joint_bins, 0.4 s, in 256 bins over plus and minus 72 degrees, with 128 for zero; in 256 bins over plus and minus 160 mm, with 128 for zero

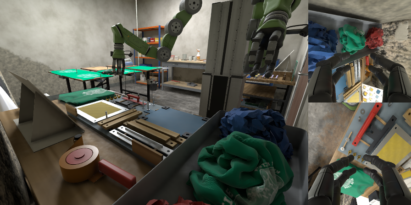R joints 38 39 -27 111 105 165 32, 454 -486 208, 6 -5 -100, 82 58 2, 20, tips 18 -20 147, 18 16 146, -18 16 146, -18 -16 146. L joints 18 1 9 130 147 126 -58, 523 288 306, 65 1 -76, 76 -4 65, 48, tips 18 33 146, 18 -31 146, -18 -31 146, -18 31 146. Torso joints 847. Base. Camera 1051 349 356, -71 -62 -33, -66 75 -1

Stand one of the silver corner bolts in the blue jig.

124 114 128 141 128 128 158 26 128 132 129 128 129 129 128 129 129 128 127 129 128 128 128 128 128 127 132 100 128 128 128 128 128 128 128 128 128 128 128 128 128 128 128 128
